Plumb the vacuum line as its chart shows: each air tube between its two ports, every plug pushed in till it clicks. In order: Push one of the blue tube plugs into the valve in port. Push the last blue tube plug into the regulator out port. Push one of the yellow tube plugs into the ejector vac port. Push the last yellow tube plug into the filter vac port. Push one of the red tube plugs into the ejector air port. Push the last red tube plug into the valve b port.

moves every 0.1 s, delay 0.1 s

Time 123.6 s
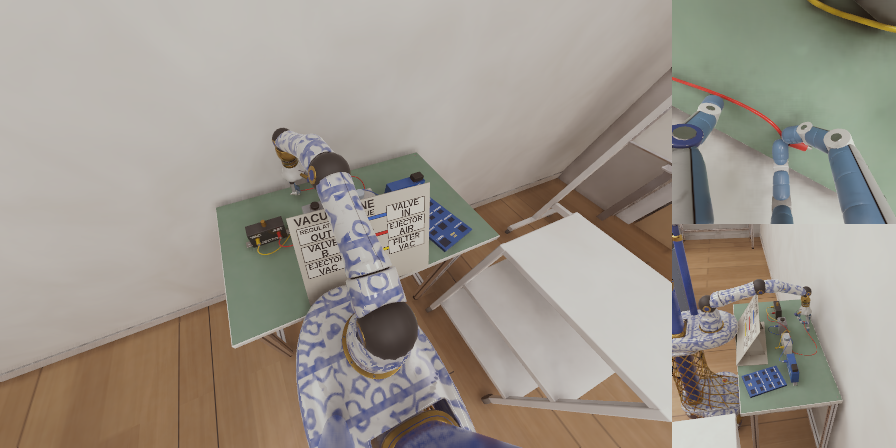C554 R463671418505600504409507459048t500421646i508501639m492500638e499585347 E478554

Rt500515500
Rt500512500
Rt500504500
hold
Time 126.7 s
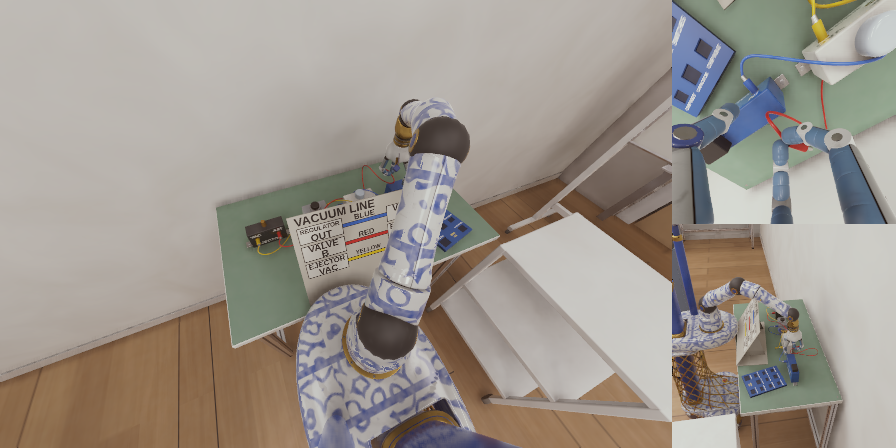C554 R558646414495599511431489572037t500437647i508501638m492500638e548557333 E478554

R550513461500519502500
R548521471500516502500
R547529482500514502500
R538533496500511501500
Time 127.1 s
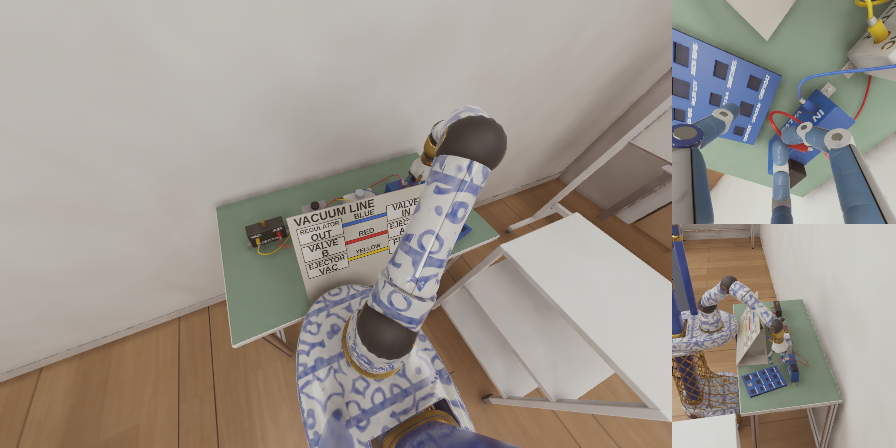C554 R579654400495599513453486587037t500437647i508501638m492500638e556552324 E478554

R527531507500507500500
R516523510500505500500
R509514508500503500500
R503506505
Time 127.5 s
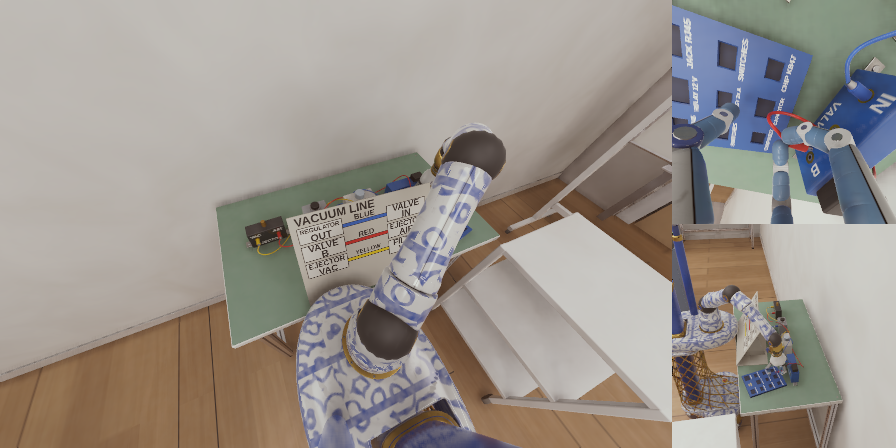C554 R589665402495599513463486592037t500437647i508501638m492500638e563561328 E478554

hold
hold
hold
hold
hold
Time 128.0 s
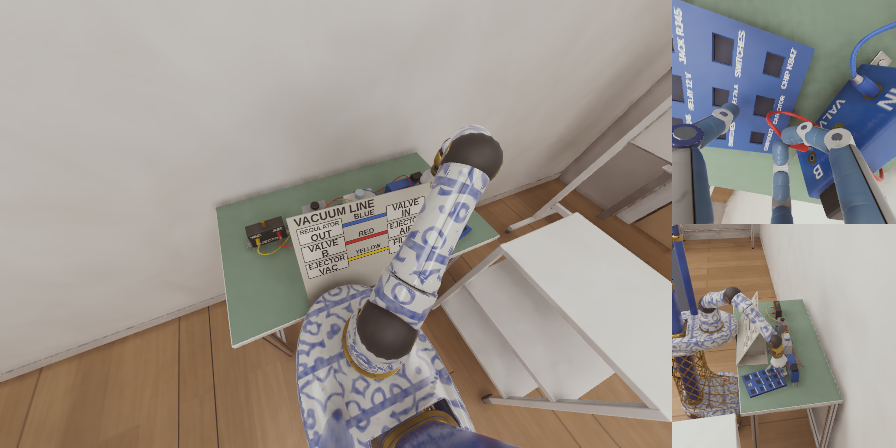C554 R590666403495599513463486592037t500437647i508501638m492500638e563562330 E478554

hold
R503498504496503505500
R505497508492505509500
R506499510492504508500
R505501508494503505500
